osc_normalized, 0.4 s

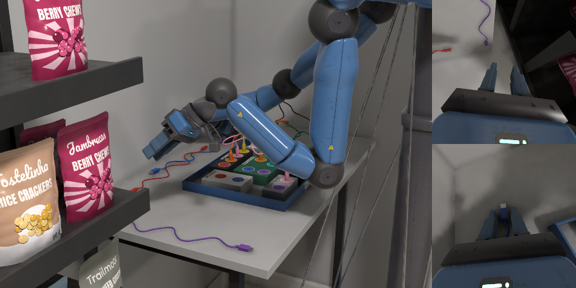R 600 -315 818, -13 -80 -59, -99 16 0, 32. L 449 418 1010, 66 36 -66, -7 90 42, 32. Base. Camera -293 1459 1468, 45 -83 -33, -88 -48 -1

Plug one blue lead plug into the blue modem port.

[0.000, 0.000, 0.000, -0.004, -0.002, -0.002, 1.00, 0.000, 0.000, 0.000, 0.000, 0.000, 0.000, 0.33, 0.000, 0.000, 0.000]
